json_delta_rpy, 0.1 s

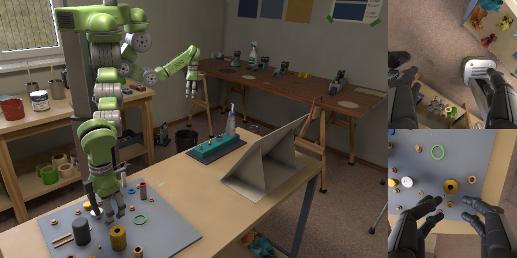R 271 -708 167, 0 1 -100, 82 -57 -1, 37, tips 19 -26 146, 18 26 147, -18 26 147, -18 -26 147. L 345 399 168, 0 0 -100, 0 -100 0, 126, tips 18 74 147, 18 -74 147, -18 -74 147, -18 74 147. Base. Camera 597 -1294 751, -12 89 -44, 99 15 2

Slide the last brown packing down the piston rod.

{"right": {"position": {"x": -22.8, "y": -11.3, "z": -9.2}, "rotation": {"roll": 0.0, "pitch": -0.2, "yaw": -5.6}}}
